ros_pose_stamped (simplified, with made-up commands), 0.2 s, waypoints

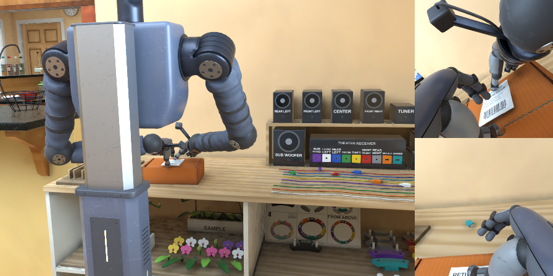R 662 80 93, 32 72 -62, 95 -19 27, 46, tips 15 17 124, 24 77 125, 6 78 125, -9 40 66, -21 39 59. L 521 76 100, 56 7 -82, -82 -10 -57, 38, tips 15 -21 124, 23 -74 125, 6 -75 125, -10 -40 65, -22 -39 59. Base. Camera -1089 -504 479, 95 25 -17, 25 -97 -3
right_pose: {position: {x: 0.6616, y: 0.0797, z: 0.0927}, orientation: {x: -0.657, y: -0.613, z: -0.402, w: 0.173}}
right_gripper: {position: 0.0459}
right_thumb: {thumb_x: 0.0152, thumb_y: 0.0167, thumb_z: 0.1244}
right_index: {index_x: 0.0239, index_y: 0.0774, index_z: 0.1255}
right_middle: {middle_x: 0.0063, middle_y: 0.0776, middle_z: 0.1253}
right_ring: {ring_x: -0.0095, ring_y: 0.0397, ring_z: 0.0656}
right_little: {little_x: -0.0214, little_y: 0.0392, little_z: 0.0593}
left_pose: {position: {x: 0.5208, y: 0.0760, z: 0.1001}, orientation: {x: -0.716, y: 0.631, z: -0.197, w: 0.222}}
left_gripper: {position: 0.0383}
left_thumb: {thumb_x: 0.0154, thumb_y: -0.0213, thumb_z: 0.1244}
left_index: {index_x: 0.0235, index_y: -0.0739, index_z: 0.1252}
left_middle: {middle_x: 0.0063, middle_y: -0.0753, middle_z: 0.1255}
left_ring: {ring_x: -0.0098, ring_y: -0.0402, ring_z: 0.0654}
left_little: {little_x: -0.0216, little_y: -0.0391, little_z: 0.0589}
base: {forward: 0.0000, left: 0.0000, turn_left: 0.000}

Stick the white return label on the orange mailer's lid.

right_pose: {position: {x: 0.6605, y: 0.0778, z: 0.0856}, orientation: {x: -0.658, y: -0.615, z: -0.399, w: 0.169}}
right_gripper: {position: 0.0567}
right_thumb: {thumb_x: 0.0032, thumb_y: 0.0047, thumb_z: 0.1224}
right_index: {index_x: 0.0242, index_y: 0.0777, index_z: 0.1256}
right_middle: {middle_x: 0.0063, middle_y: 0.0777, middle_z: 0.1253}
right_ring: {ring_x: -0.0095, ring_y: 0.0397, ring_z: 0.0657}
right_little: {little_x: -0.0218, little_y: 0.0391, little_z: 0.0594}
left_pose: {position: {x: 0.5198, y: 0.0755, z: 0.0749}, orientation: {x: -0.719, y: 0.644, z: -0.175, w: 0.193}}
left_gripper: {position: 0.0419}
left_thumb: {thumb_x: 0.0153, thumb_y: -0.0191, thumb_z: 0.1249}
left_index: {index_x: 0.0235, index_y: -0.0748, index_z: 0.1252}
left_middle: {middle_x: 0.0063, middle_y: -0.0747, middle_z: 0.1253}
left_ring: {ring_x: -0.0099, ring_y: -0.0397, ring_z: 0.0663}
left_little: {little_x: -0.0209, little_y: -0.0388, little_z: 0.0595}
base: {forward: 0.0002, left: 0.0000, turn_left: 0.001}
